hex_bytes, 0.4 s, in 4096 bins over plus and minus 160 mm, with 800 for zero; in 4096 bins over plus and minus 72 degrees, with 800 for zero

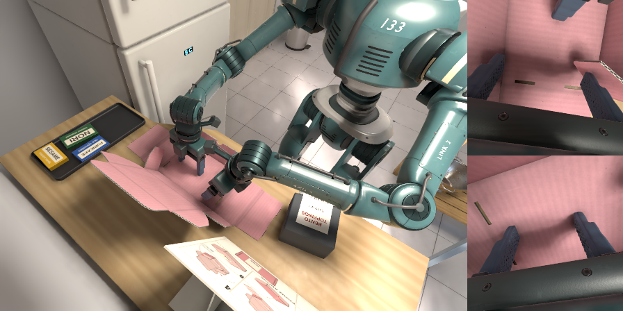R -93 632 471, -3 100 -3, 77 0 -64, 69. L -4 599 385, -33 90 28, 66 1 75, 96. Base. Camera 647, 4 78 63, 100 -6 0

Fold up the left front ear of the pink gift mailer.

8008008008008008005C65EE8575E580A6A47D5000800800800
